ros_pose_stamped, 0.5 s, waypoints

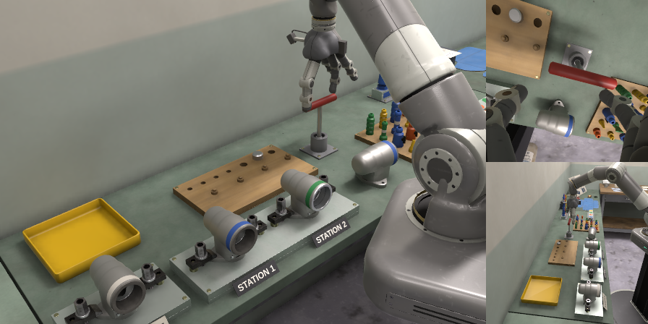R 456 -486 1014, 0 -1 -100, -19 -98 1, 109, tips 0 -72 177, 30 124 158, 0 60 178, -30 124 157. Camera 28 748 1567, 42 -76 -50, -89 -46 -5
pose: {position: {x: 0.4558, y: -0.4861, z: 1.0136}, orientation: {x: 0.995, y: -0.097, z: 0.001, w: 0.004}}
gripper: {position: 0.1088}
thumb: {thumb_x: 0.0000, thumb_y: -0.0721, thumb_z: 0.1766}
index: {index_x: 0.0303, index_y: 0.1237, index_z: 0.1579}
middle: {middle_x: 0.0000, middle_y: 0.0601, middle_z: 0.1783}
ring: {ring_x: -0.0303, ring_y: 0.1240, ring_z: 0.1574}

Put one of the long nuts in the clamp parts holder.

pose: {position: {x: 0.4132, y: -0.3800, z: 1.0162}, orientation: {x: 0.979, y: 0.205, z: -0.001, w: 0.002}}
gripper: {position: 0.0732}
thumb: {thumb_x: 0.0000, thumb_y: -0.0556, thumb_z: 0.1761}
index: {index_x: 0.0303, index_y: 0.1249, index_z: 0.1572}
middle: {middle_x: 0.0000, middle_y: 0.0382, middle_z: 0.1783}
ring: {ring_x: -0.0303, ring_y: 0.1244, ring_z: 0.1572}
